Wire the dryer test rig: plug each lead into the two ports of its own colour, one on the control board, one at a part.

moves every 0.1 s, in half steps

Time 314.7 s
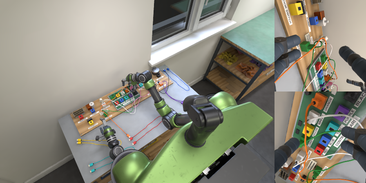C553 R478761456466593516584538460069t500456646i512543647m488543647e554761384 L435764378446541574496412547053t500535646i512465647m488465647e508770255

R525446389534486539500t500472500i500528500m500528500 L456534448496456500500t500488500i500512500m500512500
R524448387531488538500t500475500i500524500m500524500 L456532450492456497500t500488500i500513500m500512500
R525448389531488538500t500482500i500517500m500517500 L459528451488456494500t500495499i500505499m500504499
R526448391531488536500t500490499i500510499m500510499 L460526453486458493500t500482494i500514496m500514496
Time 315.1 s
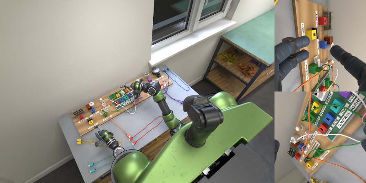C553 R481752437445578529575562476126t500427646i512571647m488571647e566771366 L427769369430545556482414547030t500523645i512477646m488476646e508770253

R524454405526490532500 L461520454485460492500t500497499i500503499m500503499
R520462420521490526500 L460516457484460490500t500485495i500512497m500512497
R514472440516492519500m500501500 L462512458483460488500t500506503i500498502m500498502
R511478457511496515500 L463512460482462486500
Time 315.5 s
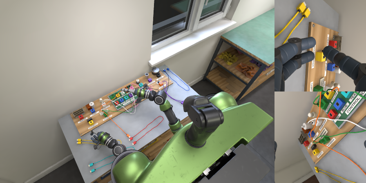C553 R484746425433565535566574488126t500425646i512573646m488574646e577775352 L420772361423554534466420549014t500515643i512484645m488484645e505771256

R506486475 L463508460482462484500
L463506460481464483500
L463504460479464483500
R501500497 L464504462478466482500
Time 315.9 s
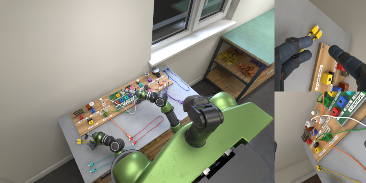C553 R484744423431563536564576490126t500425646i512574646m488574646e579775349 L413774354424564511448430549023t500521646i512481647m488480647e502773263

L464502462478466482500
L464502462480466481500
L463502460480466481500
L462502462479468479500
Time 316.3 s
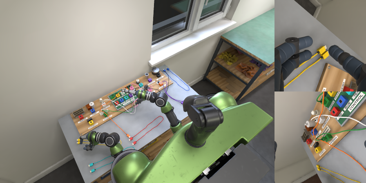C553 R484744422431563536564576489126t500425646i512574646m488574646e579775349 L407775347432572489432442545024t500521646i512481647m488480647e497775273

L462500462477468480500
L462498462477468480500
L462496462479468479500
L462496462478470477500
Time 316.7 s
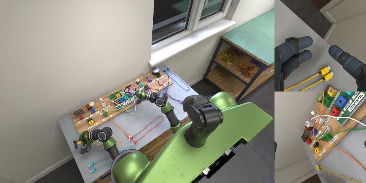C553 R484744422431563536564576489126t500425646i512574646m488574646e580775349 L401775340445577467418457537024t500521646i512481647m488480647e491775285

L462496462478470477500
L462496461478470477500
L463496460478470477500
L463494460478470477500
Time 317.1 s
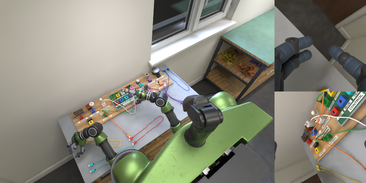C553 R484744422431563536564576489126t500425646i512574646m488574646e580775349 L395775333463578449407473526024t500521646i512481647m488480647e482774296

L465492459480470476500
L463492460480468476500
L463492460480470476500
L463494460480470476500
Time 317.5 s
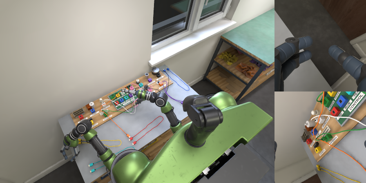C553 R484744422431563536564576489126t500425646i512574646m488574646e580775349 L389774326485574435401490511024t500521646i512481647m488480647e471770304

L464494457481470478500
L464494457481470478500
L462494458480470476500
L462494458480470476500
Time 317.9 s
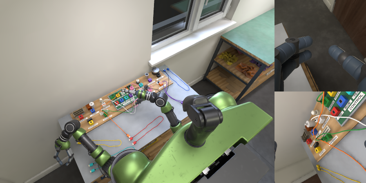C553 R484744422431563536564576489126t500425646i512574646m488574646e580775349 L383773319507567426400504494024t500521646i512481647m488480647e460765309

L462494456480470476500
L463494455480470476500
L464492453480472476500
L466490452480472476500
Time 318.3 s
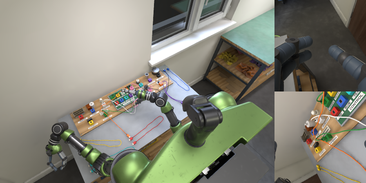C553 R484744422431563536564576489126t500425646i512574646m488574646e580775349 L377772312530555422404516475024t500521646i512481647m488480647e448759312

L472490456483476479500
L478490464485480483500
L485492472490486487500
L491492480491490491500
